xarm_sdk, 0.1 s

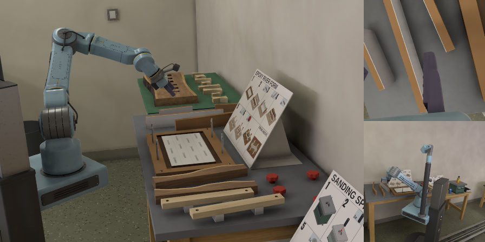R 605 -7 171, 51 -31 -80, -64 -76 -11, 72. Base. Camera -710 -1527 693, 63 71 -31, 73 -68 -5
arm.set_servo_cartesian([604.5, -6.7, 170.6, -172.1, -36.2, -44.4])
arm.set_gripper_position(850)
base.move(0.0, 0.0, 0.0)

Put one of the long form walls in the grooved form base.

arm.set_servo_cartesian([599.6, 7.5, 167.9, -177.4, -35.4, -36.3])
